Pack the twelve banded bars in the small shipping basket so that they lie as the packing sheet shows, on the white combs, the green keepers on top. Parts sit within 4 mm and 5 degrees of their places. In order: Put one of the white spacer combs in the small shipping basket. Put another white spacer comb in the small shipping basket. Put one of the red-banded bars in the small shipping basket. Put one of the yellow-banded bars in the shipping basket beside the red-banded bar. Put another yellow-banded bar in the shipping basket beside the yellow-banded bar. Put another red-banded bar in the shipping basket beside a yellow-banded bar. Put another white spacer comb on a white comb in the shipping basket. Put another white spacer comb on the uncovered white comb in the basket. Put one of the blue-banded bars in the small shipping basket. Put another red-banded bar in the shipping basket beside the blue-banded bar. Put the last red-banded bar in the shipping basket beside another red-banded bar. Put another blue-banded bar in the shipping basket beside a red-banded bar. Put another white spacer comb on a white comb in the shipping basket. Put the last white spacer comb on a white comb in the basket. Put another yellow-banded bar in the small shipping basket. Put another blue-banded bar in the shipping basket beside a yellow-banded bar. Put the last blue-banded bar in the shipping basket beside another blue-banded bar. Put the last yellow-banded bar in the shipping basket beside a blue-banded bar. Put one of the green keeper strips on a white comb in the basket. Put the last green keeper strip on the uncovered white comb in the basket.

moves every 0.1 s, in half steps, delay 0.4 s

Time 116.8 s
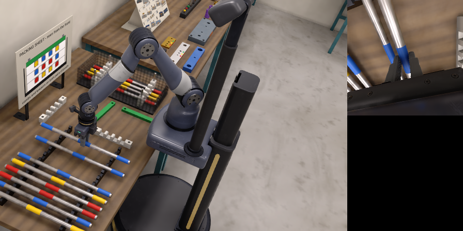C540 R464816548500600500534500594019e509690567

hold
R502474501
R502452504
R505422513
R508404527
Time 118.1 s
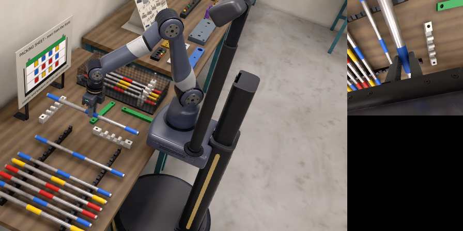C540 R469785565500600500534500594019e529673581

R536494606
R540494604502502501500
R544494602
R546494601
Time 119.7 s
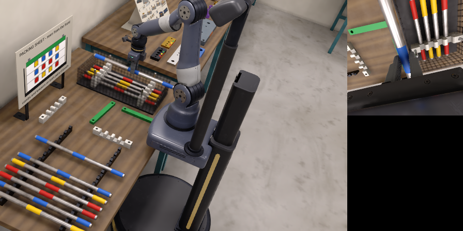C540 R506782651500600500534500594019e551667607

R510494517
hold
hold
hold
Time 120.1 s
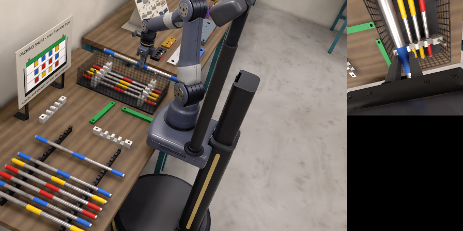C540 R514782665500600499535500594019e552668614

hold
R501494498
R500496497
hold
R501494498
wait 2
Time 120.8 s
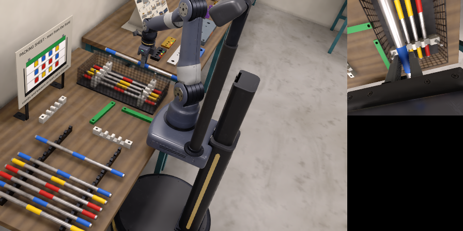C540 R516782667500600500535500594019e552668615

R486496500
R467500501
R441510505
R422522506
R415536506
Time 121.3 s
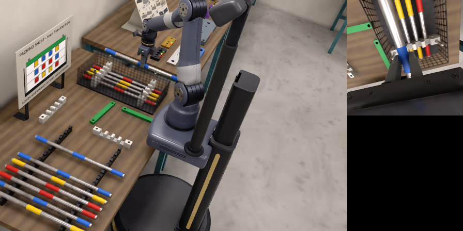C540 R515782667500600500535500594019e552668615

R421546505
R442558503
R464566502
R484564501
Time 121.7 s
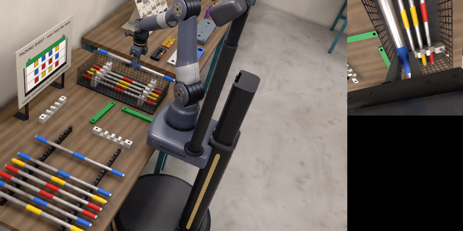C540 R504786668501600500535500594019e544671620

R497556500
R503554500
R506556499
R504552498
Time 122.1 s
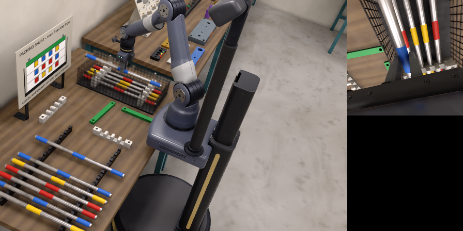C540 R490799669500600500535500594019e531680628

R503544500
R503532500
R503520500
hold
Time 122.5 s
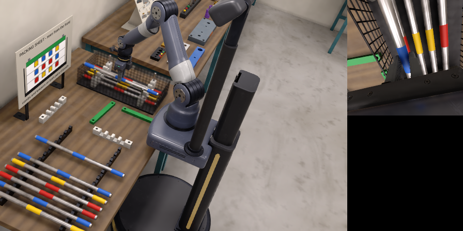C540 R489813669500600500535500594019e525687634

R501496498
hold
hold
R503500500502500501515
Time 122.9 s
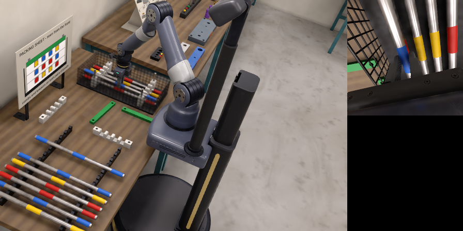C540 R489822669500600500535500594019e521692638

R503500500502500501508
hold
hold
hold
R501500498
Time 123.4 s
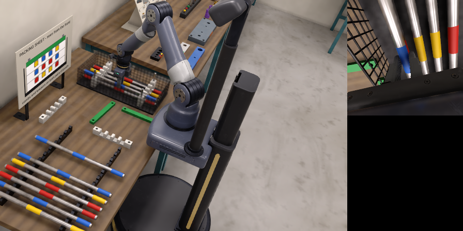C540 R489823669500600500535500594019e521692638

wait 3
R501480498
R501458496
R497432483
R491418464
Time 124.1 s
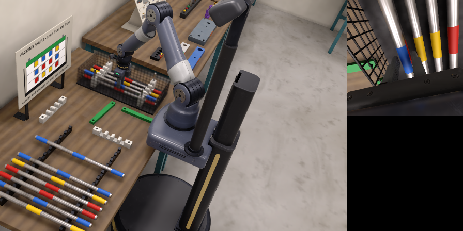C540 R490823669500600501535499594027e521692638

R484426435
R479446415
R476464402
R475476397
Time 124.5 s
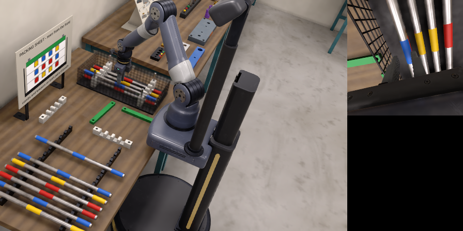C540 R489812666500600501535499594027e524687634

R473484396
R473488393497500500500
R474494391
R474498394
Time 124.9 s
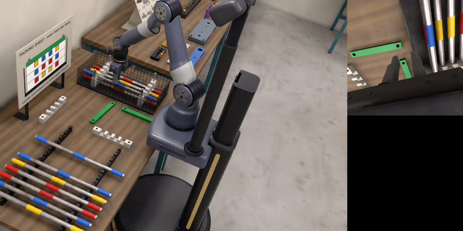C540 R484802648500600501535499594027e528678620

R473500396
R473500393
R474500394
R474500394
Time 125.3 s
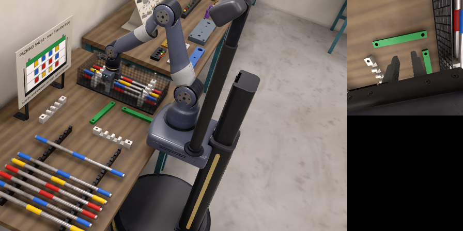C540 R478800625500600501535499594027e527675608

R473500396
R473500396
R473500393
R473500393
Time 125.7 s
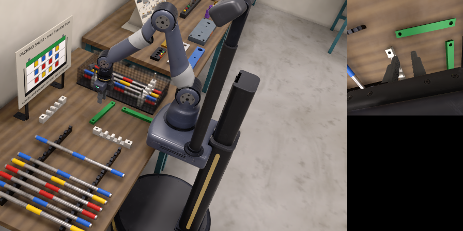C540 R472800602500600501535499594027e525675597

R474500394
R473498396
R473498396498500499500
R473500396
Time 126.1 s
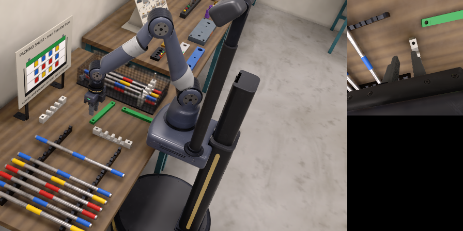C540 R467800579500600501535499594027e521677587

R473500396
R476500395
R476498395
R473498396
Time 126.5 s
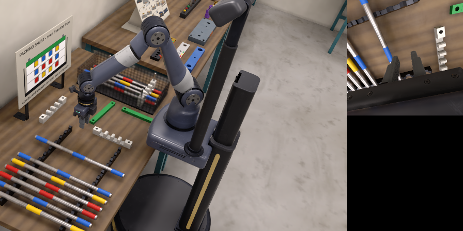C540 R460800555500600501535499594027e517681576

R475500397
R476500395
R475498397
R475498397
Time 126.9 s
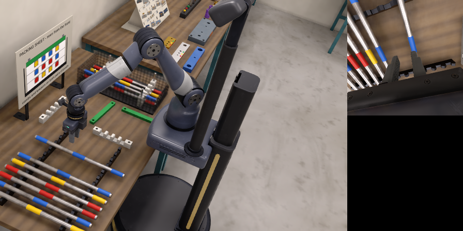C540 R454800532500600501535499594027e513688564

R476500405
R479500415
R485498438
R492498463
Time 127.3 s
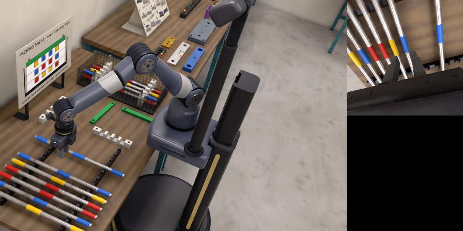C540 R448800509500600501535499594027e509698552

R496498485
hold
hold
hold
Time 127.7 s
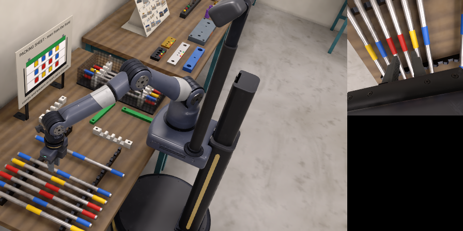C540 R444800493500600501535499594027e506710543

hold
hold
R503496502
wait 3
R500514503500498500504
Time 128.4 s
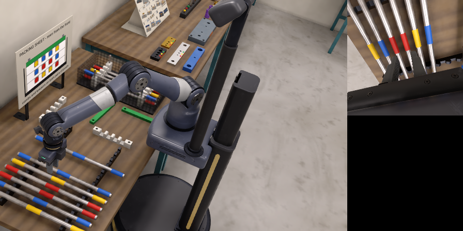C540 R444800492500600501535499594027e505712541

R500534503
R502560501
R502580501
R503584502
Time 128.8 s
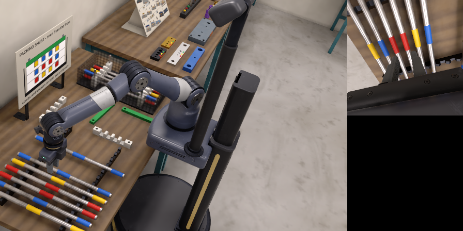C540 R444800492500600500535500594027e506711542

R503572502
R502560501
R502550501
R502536501
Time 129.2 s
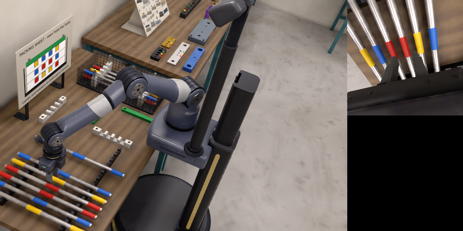C540 R444814492500600501534499594031e503717540

R502524501
R502512501
R502504501
hold
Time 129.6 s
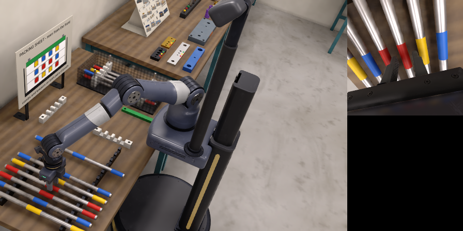C540 R444827492500600501534499594031e501725538

hold
R502498501500500500469
hold
hold
hold
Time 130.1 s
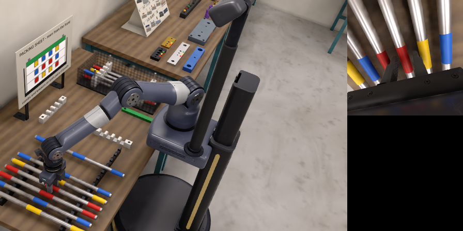C540 R444830492500600501534499594031e500728537

R500494503
R500478503
R502458501
R500428500
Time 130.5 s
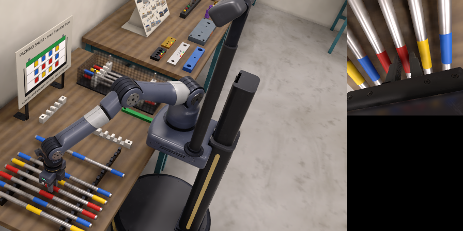C540 R444830492500600501534499594019e500728537

R502414501
R500420500
R502446501
R502472501
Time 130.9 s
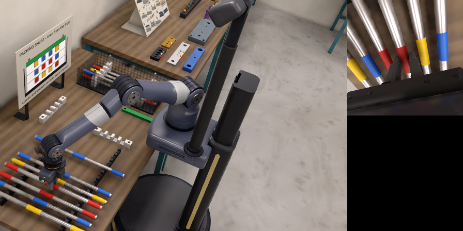C540 R444825492500600501534499594019e501726538

hold
hold
R503474502
R504452505
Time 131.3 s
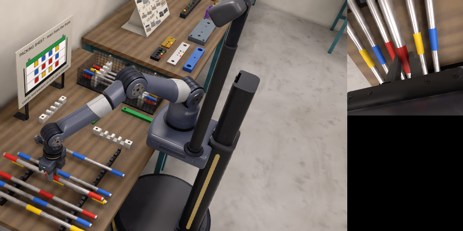C540 R444812492500600501534499594019e503718540

R508424520
R514408539
R521410561
R528422578
R532440591
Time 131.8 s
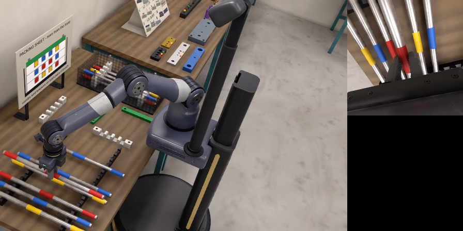C540 R444808492500600501534499594019e504715541

R534450597
R535462603
R535470603
R536476606500502500500
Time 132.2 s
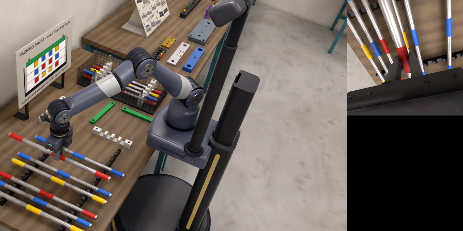C540 R448792504500600501534500594019e510698550

R537480604
R537484604
R537488604
R536492606
